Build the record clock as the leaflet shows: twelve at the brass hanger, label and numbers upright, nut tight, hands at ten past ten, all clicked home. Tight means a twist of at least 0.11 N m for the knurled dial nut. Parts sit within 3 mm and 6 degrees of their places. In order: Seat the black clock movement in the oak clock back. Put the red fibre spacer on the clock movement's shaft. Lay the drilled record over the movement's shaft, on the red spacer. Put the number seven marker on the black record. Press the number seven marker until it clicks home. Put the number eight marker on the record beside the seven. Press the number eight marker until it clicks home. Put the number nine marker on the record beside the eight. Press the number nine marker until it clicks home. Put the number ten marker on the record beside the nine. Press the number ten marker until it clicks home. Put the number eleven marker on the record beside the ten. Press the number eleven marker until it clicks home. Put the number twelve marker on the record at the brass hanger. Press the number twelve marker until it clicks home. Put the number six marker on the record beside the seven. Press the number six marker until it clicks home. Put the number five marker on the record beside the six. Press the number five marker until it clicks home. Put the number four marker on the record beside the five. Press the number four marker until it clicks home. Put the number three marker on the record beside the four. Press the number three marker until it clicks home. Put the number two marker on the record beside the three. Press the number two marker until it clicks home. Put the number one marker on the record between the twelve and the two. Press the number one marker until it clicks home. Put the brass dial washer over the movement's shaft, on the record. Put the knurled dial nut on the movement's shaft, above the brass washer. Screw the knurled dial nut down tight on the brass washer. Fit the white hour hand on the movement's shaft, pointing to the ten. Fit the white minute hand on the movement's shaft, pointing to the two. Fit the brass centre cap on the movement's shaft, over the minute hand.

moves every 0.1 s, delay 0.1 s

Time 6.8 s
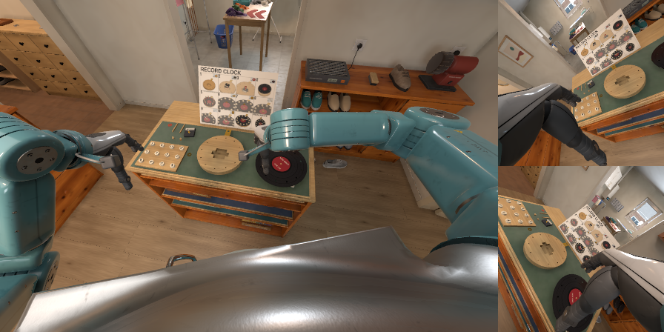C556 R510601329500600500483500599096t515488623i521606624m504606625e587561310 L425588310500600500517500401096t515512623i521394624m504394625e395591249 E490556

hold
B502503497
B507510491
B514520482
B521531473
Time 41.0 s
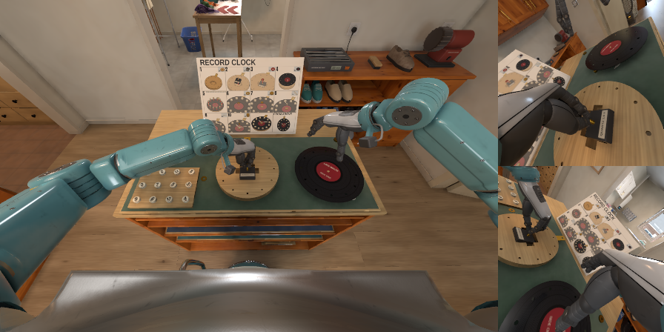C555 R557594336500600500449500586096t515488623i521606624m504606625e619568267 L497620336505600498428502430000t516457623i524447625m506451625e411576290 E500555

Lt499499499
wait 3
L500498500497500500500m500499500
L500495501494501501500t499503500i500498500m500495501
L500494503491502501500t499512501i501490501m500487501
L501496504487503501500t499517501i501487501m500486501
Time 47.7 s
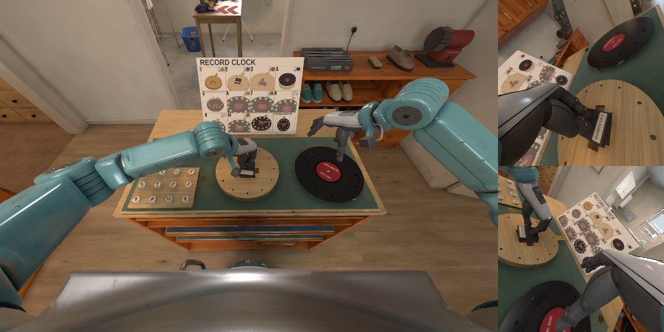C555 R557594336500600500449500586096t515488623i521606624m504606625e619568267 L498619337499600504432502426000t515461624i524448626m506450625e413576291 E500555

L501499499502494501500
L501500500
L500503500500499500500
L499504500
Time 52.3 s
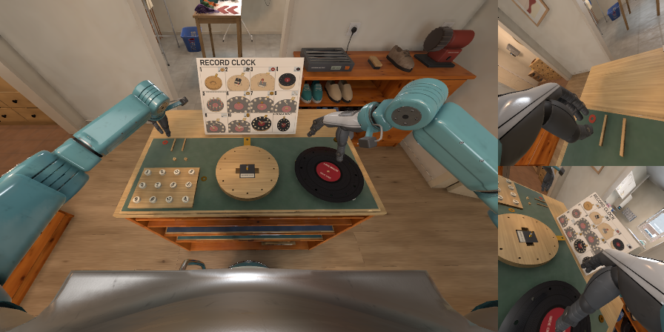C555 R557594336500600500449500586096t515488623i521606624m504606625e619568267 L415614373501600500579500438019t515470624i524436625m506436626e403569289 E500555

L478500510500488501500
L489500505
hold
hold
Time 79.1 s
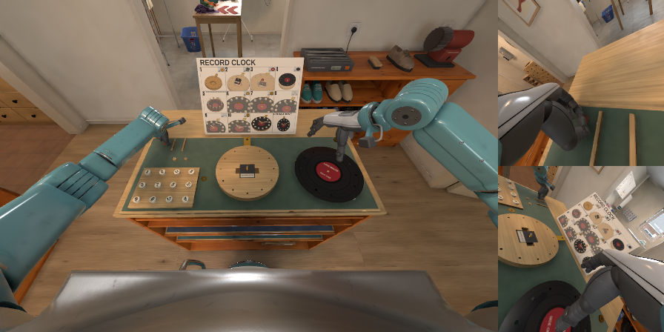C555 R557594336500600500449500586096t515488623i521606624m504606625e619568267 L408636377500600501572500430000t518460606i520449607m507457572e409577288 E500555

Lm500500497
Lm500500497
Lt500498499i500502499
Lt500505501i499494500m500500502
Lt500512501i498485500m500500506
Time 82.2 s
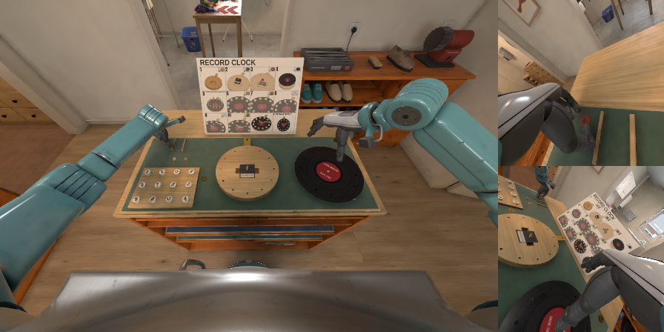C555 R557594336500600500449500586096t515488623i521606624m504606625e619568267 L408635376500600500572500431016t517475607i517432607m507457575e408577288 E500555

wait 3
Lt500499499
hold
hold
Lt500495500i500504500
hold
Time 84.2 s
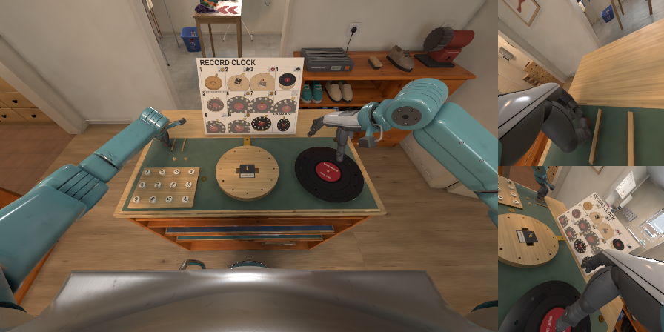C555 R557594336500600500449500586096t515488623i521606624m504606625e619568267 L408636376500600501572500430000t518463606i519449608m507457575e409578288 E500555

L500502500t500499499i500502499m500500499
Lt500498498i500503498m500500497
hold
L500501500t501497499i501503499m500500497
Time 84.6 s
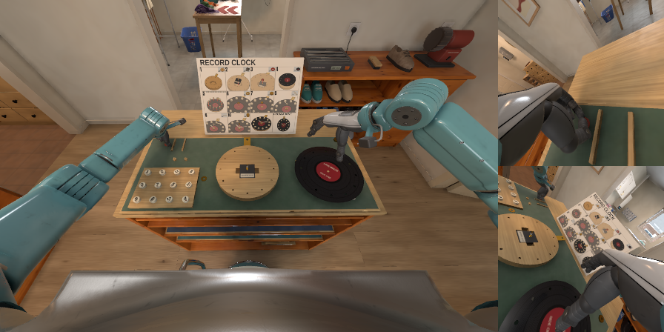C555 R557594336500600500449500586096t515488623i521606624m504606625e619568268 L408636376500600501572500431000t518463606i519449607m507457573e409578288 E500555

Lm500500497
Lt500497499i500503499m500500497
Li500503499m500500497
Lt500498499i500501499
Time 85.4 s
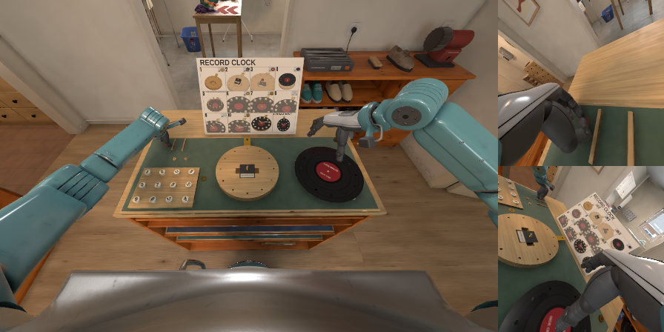C555 R557594336500600500449500586096t515488623i521606624m504606625e619568267 L408636376500600501572500431000t518465606i519443607m506457570e409578288 E500555

Lt499509501m500500504
Lt500508502
hold
L502497500
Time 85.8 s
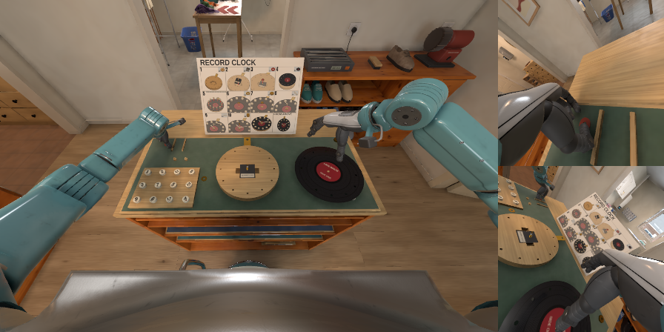C555 R557594336500600500449500586096t515488623i521606624m504606625e619568267 L408636376500600500572500431015t516474606i517431608m506457573e409578288 E500555

L503490500
L502480500500502501500t502503500
L500472500500505501500t501498500
L500474500500512500500t500496500
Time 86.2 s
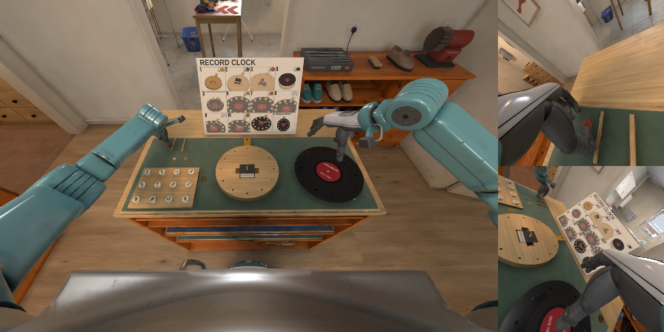C555 R557594336500600500449500586096t515488623i521606624m504606625e619568267 L408632376500600500571500430020t517479607i517431608m506457574e407577287 E500555

L500484500500521500500
L499492500500527500500
L499495500500530500500t500499499
L500495501500529500500
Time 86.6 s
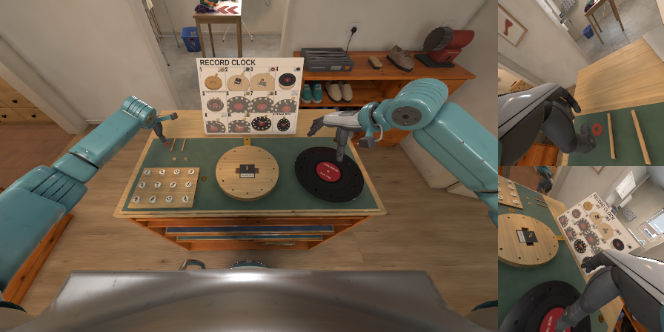C555 R557594336500600500449500586096t515488623i521606624m504606625e619568267 L408624376499600500550501413016t517475607i517431608m506457574e400575284 E500555

L500496501500526499500
L500496501500520499500
L499497500500514500500
L499498500500508500500
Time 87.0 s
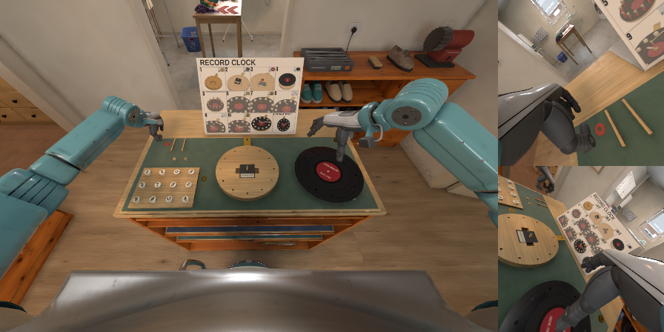C555 R557594336500600500449500586096t515488623i521606624m504606625e619568267 L409623377500600500514500401015t517475606i517431608m506457574e394572281 E500555

L500500500
L501500500500501500500
hold
hold
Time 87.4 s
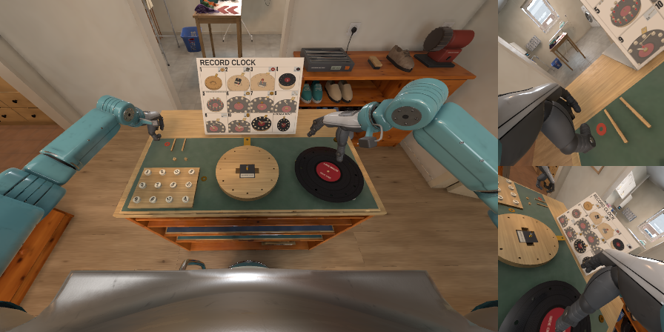C555 R557594336500600500449500586096t515488623i521606624m504606625e619568267 L408622377500600501507501400015t517475606i517431608m506457574e394572281 E500555

hold
L502509497
L504517494
L504524494
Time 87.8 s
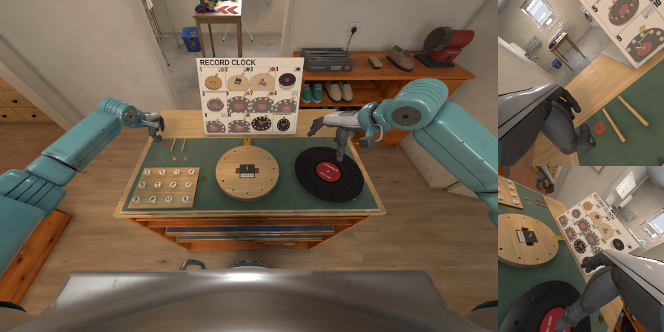C555 R557594336500600500449500586096t515488623i521606624m504606625e619568267 L409625376500600500507500400015t517475606i517431608m506457574e394572281 E500555

L503525497e504506499
L502522498
L500516500
L500513500
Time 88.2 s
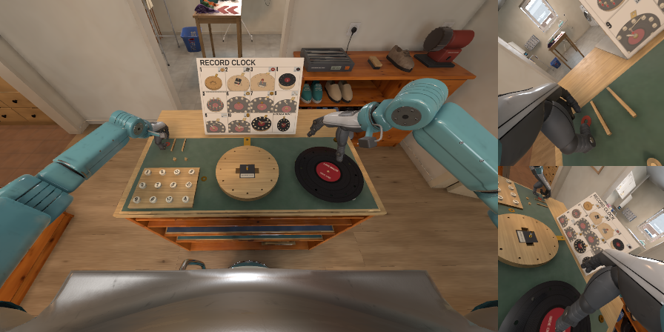C555 R557594336500600500449500586096t515488623i521606624m504606625e619568267 L410634374500600500507501400015t517475606i517431608m506457574e395575280 E500555

L500510500
hold
L500503499
L500503499499500500500
Lt500500501i499500501
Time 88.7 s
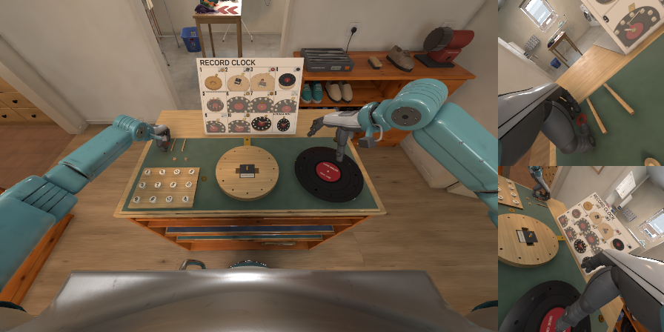C555 R557594336500600500449500586096t515488623i521606624m504606625e619568268 L410637375500600501507501400015t517475606i518432607m506457574e396577280 E500555

hold
hold
Lt500495500i500504501
L499502499
Li501505500
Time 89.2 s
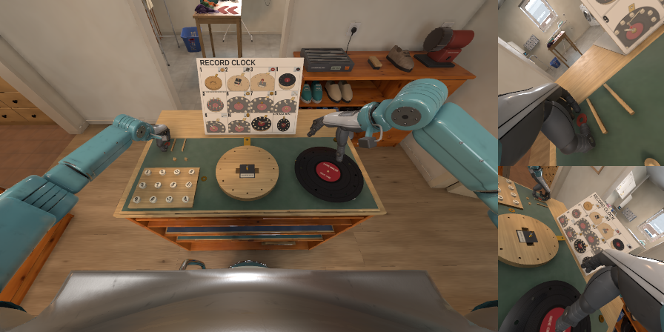C555 R557594336500600500449500586096t515488623i521606624m504606625e619568268 L410637375500600501507501400014t517474606i517432607m506457574e397576280 E500555

Li501505500
L500502498i501505500
Lt500502500i500501500
Lt501500499i500502499m500500498
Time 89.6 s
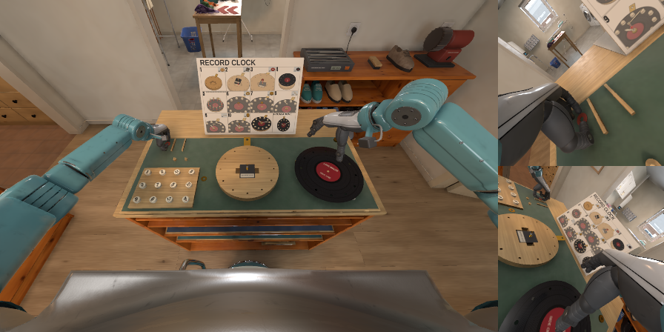C555 R557594336500600500449500586096t515488623i521606624m504606625e619568267 L410636375500600501507501400009t517470607i518436608m506457574e397576280 E500555

Li500502499m500500497
L500501499t501497499i501504499m500500497
Lt500497499m500500497
Li500504499m500500497
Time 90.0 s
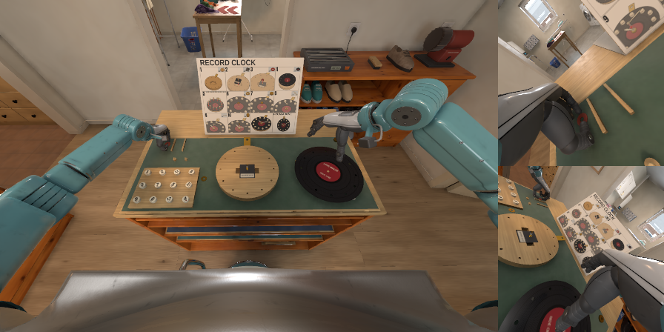C555 R557594336500600500449500586096t515488623i521606624m504606625e619568267 L410637375500600500507500400009t518471606i518436607m506457571e397576280 E500555

Li500504499m500500497
Lm500500497
L499500500m500500497
L499497500
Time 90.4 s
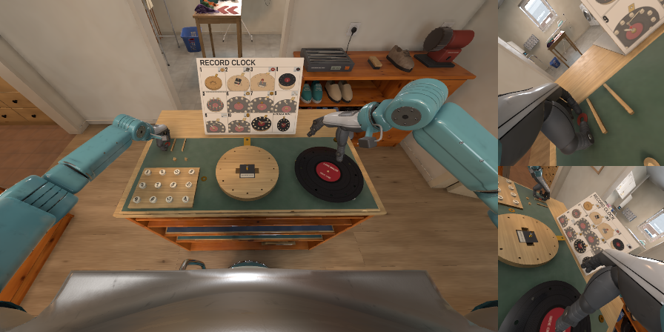C555 R557594336500600500449500586096t515488623i521606624m504606625e619568268 L410637375500600500507500400009t517471606i518436608m506457567e397576280 E500555

L499492500m500499498
L500487500
L501479499t500499499i501503499m500499500
L502468499m500500502
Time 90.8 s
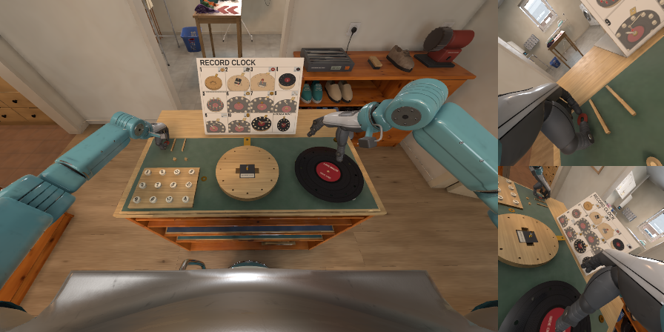C555 R557594336500600500449500586096t515488623i521606624m504606625e619568267 L410634374500600500507500400009t517471607i518436608m506456565e395575280 E500555

L512465496500501500500
L529472489500503500500m500501502
L543483482500505500500
L549492479500505500500
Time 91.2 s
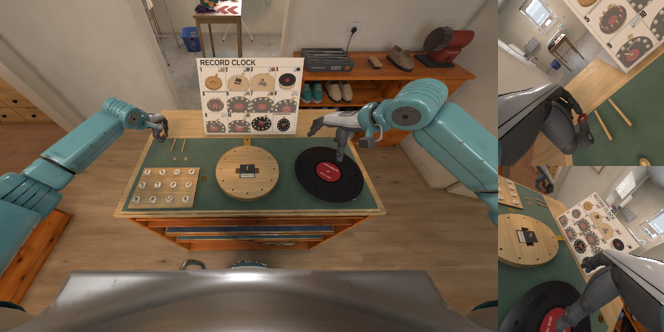C555 R557594336500600500449500586096t515488623i521606624m504606625e619568267 L416621372500600500505501400009t517471606i518436608m506456567e392573279 E500555

L551496478499505499500t500498499
L551498478499506499500i500504498
L551499479499506500500m500499499e511507505
L551499479500505500500t500497499i500505498e513507507
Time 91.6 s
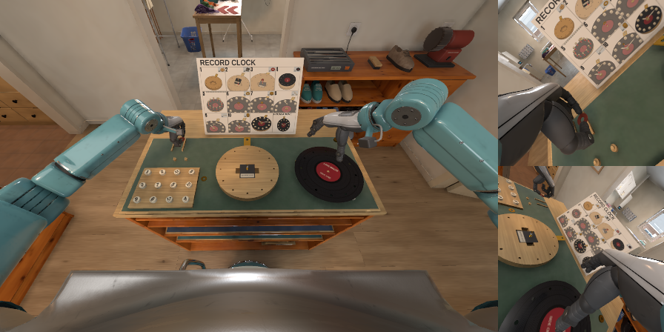C555 R557594336500600500449500586096t515488623i521606624m504606625e619568267 L437618363500600500497500400009t517471607i518436608m506457567e394576278 E500555

L551498479500505500500i501505498m500499498
L551498479499505500500
L551498479499505500500i501504498
L551499479500506500500
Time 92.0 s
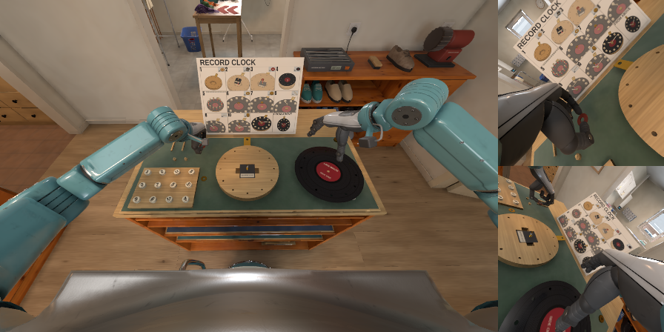C555 R557594336500600500449500586096t515488623i521606624m504606625e619568268 L458617354500600500490500401010t517471607i518437608m506455565e401580281 E500555

L551499478500506500500t500497499i500503499m500500501
L551498478500505500500t500498499m500501502
L549499479500505499500e530506509
L547502481500505499500e529505508
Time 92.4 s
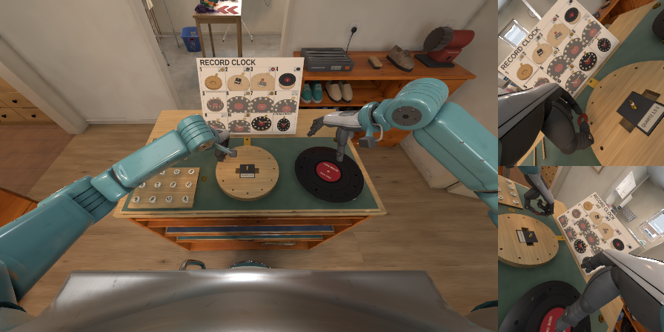C555 R557594336500600500449500586096t515488623i521606624m504606625e619568268 L480617345500600500482500402009t517471607i518437608m506456566e413584285 E500555

L539506484500504500500
L527510488499503500500
L515512493499502500500
L506510498
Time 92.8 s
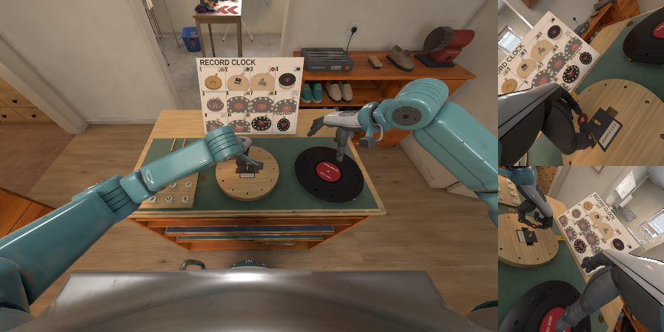C555 R557594336500600500449500586096t515488623i521606624m504606625e619568268 L496619338500600500476500403009t517471607i518437608m506456567e424586287 E500555

L501506499
L500503500
hold
hold
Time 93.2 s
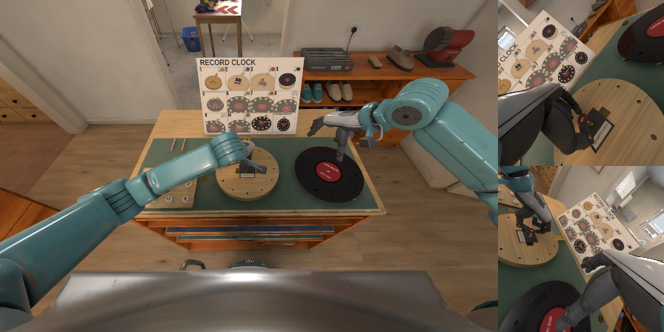C555 R557594336500600500449500586096t515488623i521606624m504606625e619568267 L498622337500600500475500403009t517471607i518437608m506456567e425588286 E500555

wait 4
L500504500
L500508501500500499500
L500510501
L499510501
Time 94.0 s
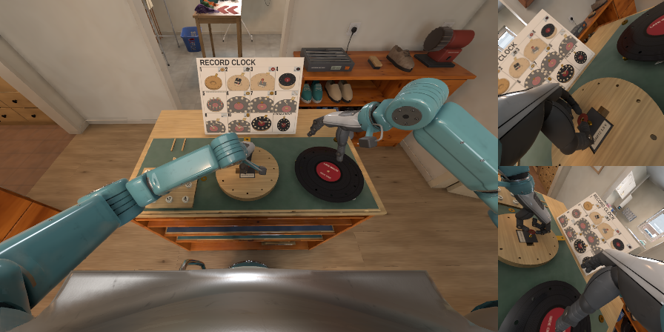C555 R557594336500600500449500586096t515488623i521606624m504606625e619568267 L498624337500600500475500403009t517471607i518437608m506456567e425588286 E500555

L500511500
L500511500
L501509500
L500507500
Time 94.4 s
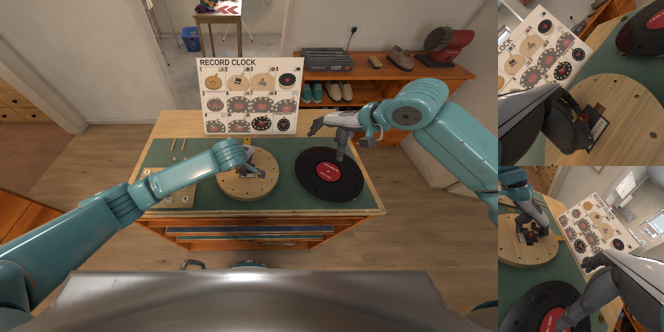C555 R557594336500600500449500586096t515488623i521606624m504606625e619568267 L498628338501600500475500403009t517471607i518438608m506456567e425590284 E500555

L500504500
L500502500
hold
hold
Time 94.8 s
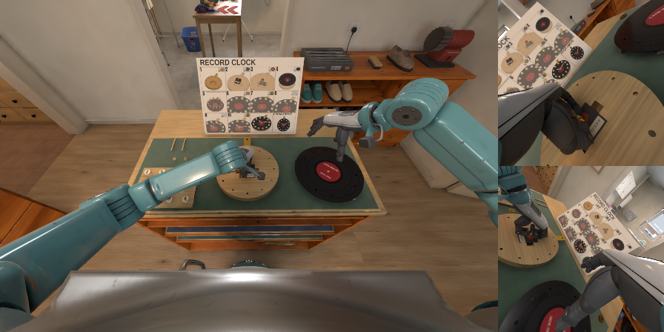C555 R557594336500600500449500586096t515488623i521606624m504606625e619568267 L498630338501600500475500403009t517471607i518438608m506456567e425590284 E500555

hold
Ri499500500m500493500
Ri497500500m500467494
Ri495500500m501445473
Rm502451457
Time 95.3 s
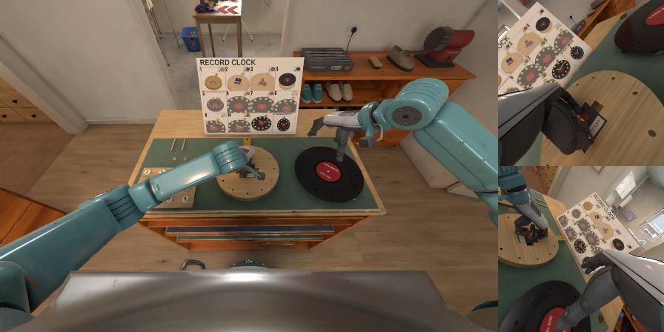C555 R557594336500600500449500586096t515488623i520606624m504593625e619568267 L498630338501600500475500403009t517471607i518438608m506456567e425590283 E500555

Ri497500500m502474462
Rm501492479
hold
Rm500500495
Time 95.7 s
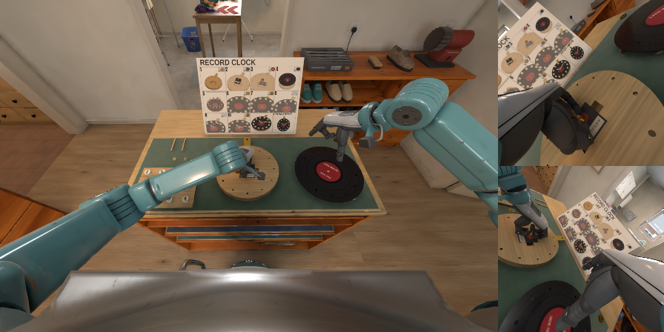C555 R557594336500600500449500586071t515488623i515605624m506544580e619568267 L498630338501600500475500403009t517471607i518438608m506456567e425590283 E500555

R501501500t500502501i500493502m500500496 Lm500500501
R507504499500503501500t500508501i500488501 Lt500499500i500501500
R515507498500507503500t500512501i500486499 L500501500t500501500i500499500m500500499
R526512496499511505500t500513501i500496500 Lt500502500i500498500m500500499
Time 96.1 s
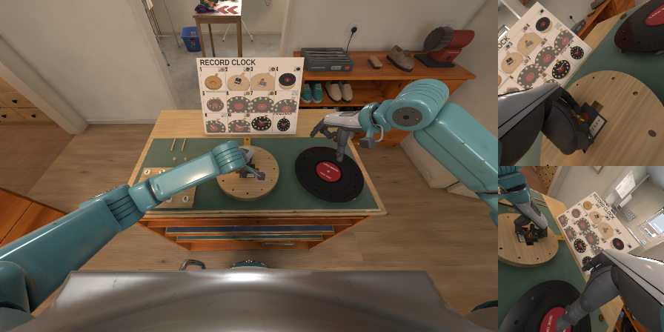C555 R558594336500600500450500587066t515490624i515598626m506544575e620568266 L498630338501600500475500403008t517470607i518438608m506456568e425590283 E500555

R535518494499515507500i500497499 L500499500t500503500i500497500
R542522493499518508500 L500491500t500503500i500497500
R545523493499519509500t500500498 L500483500t499506500i499493500m500500501
R547523493499520509500 L500475500t499508500i499491500m500500504
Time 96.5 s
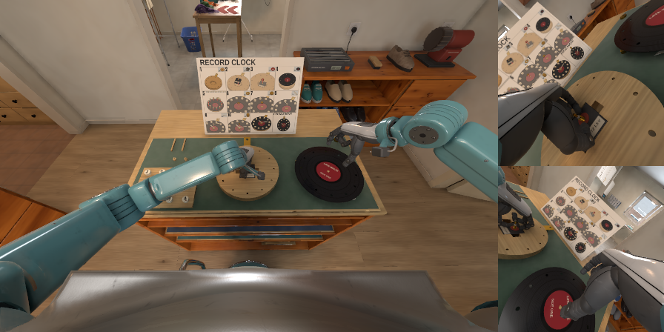C555 R571601334490600500469497595048t515504625i515590624m506543574e628564253 L498629338501600500475500403013t517473607i518435608m506456567e425590284 E500555

R547524492499520509500t500501500i500498500 L503471500m500500506e502489511
R547524492499520509500t500500499i499500500 L518473503498500496500i499496500m500500505
R546524493499520509500t499501499 L535478506497500492500m500500503
R542522493499518508500i500501500 L547487509497500490500
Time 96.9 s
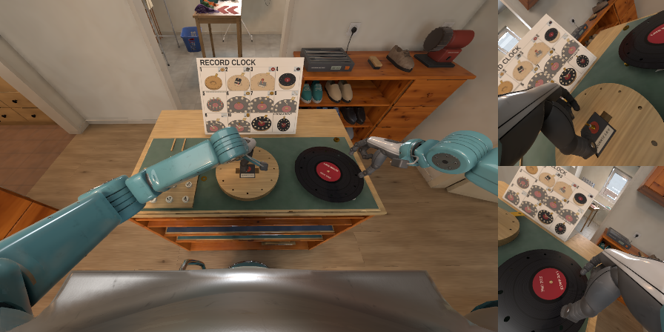C555 R591611331477597503499496600047t516504624i515588624m506543574e634551241 L501618338503600499475500403025t516481607i517426608m506457572e427586288 E500555

R537519494499515507500 L552494509498500489500m500500501
R527513496499511505500 L552499509498500488500
R518509497499508503500 L552502509498500487500e535495502
R509505498t501500500 L548507509498500488500e528488506
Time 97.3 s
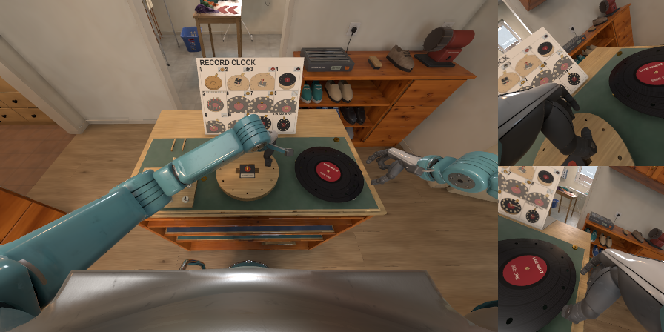C555 R605619328468594508521499598047t515505623i515589624m506543574e635541239 L522614342518598495475499403025t516481607i516426608m506457574e442585290 E500555

L542511507498500490500e521484509
R500500500500500500500 L527513505499499493500e512487508
L513513503500499496500e504492505
L503509502e499496503
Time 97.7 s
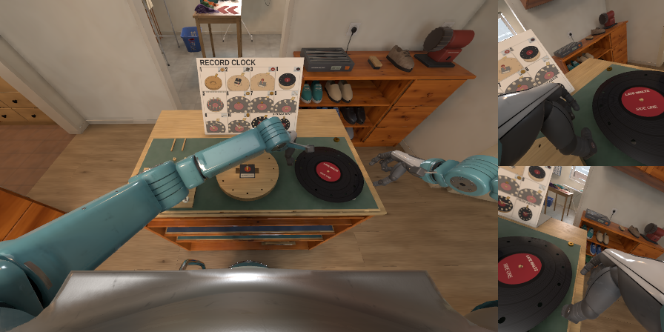C555 R608620328467594508524500597047t515505623i515589624m506543574e635540239 L540618344531595491475500403025t516481607i516426608m506457574e452580293 E500555

hold
hold
hold
hold
R500505500 L500506500t499505502i499494502
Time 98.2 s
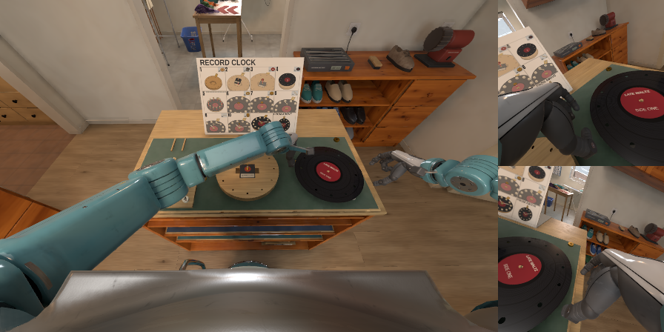C555 R608620328467594508524500597047t515505623i515589624m506543574e635540239 L541620345533594492476500403025t516481607i516426608m506457574e452579294 E500555

R499511500 L500511500t499510510i499489511e500499500
R499516500 L501516499t499513515i499489515e499497502
R499517501 L501517500t500510513e499496503
R499518501 L501518500i500496505e501496503
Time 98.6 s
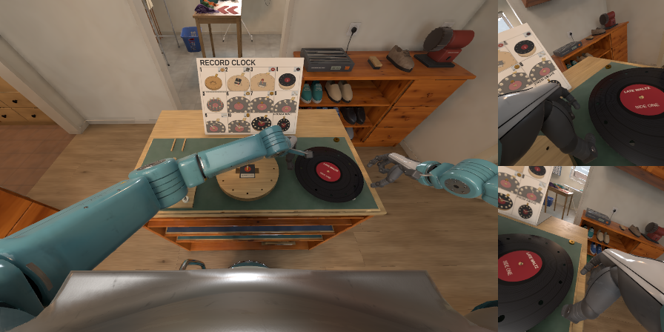C555 R608624328467594508524500597047t515505623i515589624m506543574e635545238 L541624345533594492476500403040t515491617i515414619m506457574e452578294 E500555

R498516501 L502516500t500501502e502495503
R496511501 L504510499e504495502
R494505502 L506505498e506495501
R494501502 L506501498
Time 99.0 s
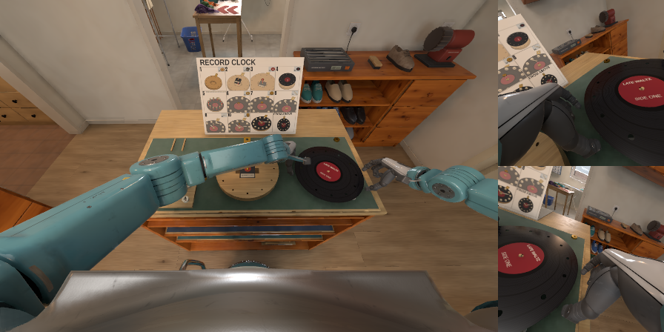C555 R607630328467594508524500597047t515505623i515589624m506543574e634553238 L542630344533594492476500403047t515495624i515410624m506457574e453576295 E500555

R495500501 L505500499
R497500500t498500500 L504500499
R497500501 L504500499
R496500501 L504500499
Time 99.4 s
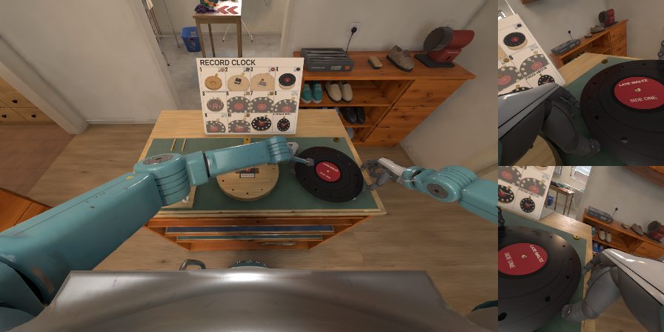C555 R605631329467594508524500597047t514505623i515589624m506543574e633555238 L544631344533594492476500403047t515496623i515410624m506457574e455576295 E500555

R496500501 L504500499
Rt501500500 Lt502500500i501501500
L503499498
Rt502500500
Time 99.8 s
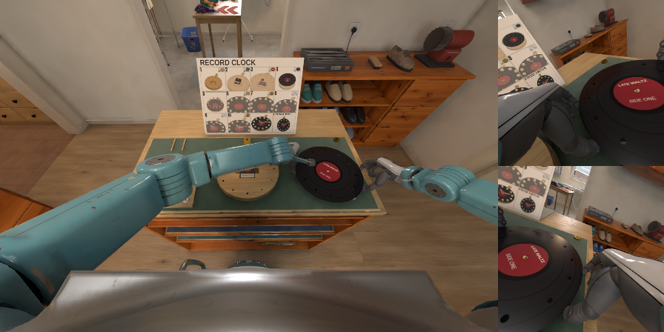C555 R604631329468594508524500597047t512504623i514590624m506543574e633556238 L545631344533594492476500403048t513496623i514410624m506457574e456576295 E500555

Rt503500500 Lt502499500
hold
Ri502499500 Lt502499500i502501500
R497499500t504500499
R497495500 L503495499t502499500
R497491500500500501500 L503490498i502502501e498492506
R498487500t503500500 L503485498e497486509
